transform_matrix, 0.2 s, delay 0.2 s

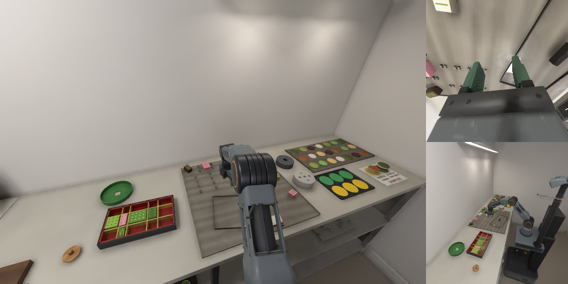R 591 -141 87, 4 -12 -99, -95 -30 0, 54. Base. Head -18 31. Camera 26 138 691, 81 -27 -51, -31 -95 0
matrix: 0.294 -0.955 0.039 0.591 -0.947 -0.297 -0.122 -0.141 0.128 0.000 -0.992 0.087; gripper: 0.054
base: 0.000 0.000 0.000
head: -0.318 0.540

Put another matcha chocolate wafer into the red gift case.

matrix: 0.019 -1.000 0.010 0.611 -0.986 -0.021 -0.165 -0.255 0.165 -0.007 -0.986 0.091; gripper: 0.059
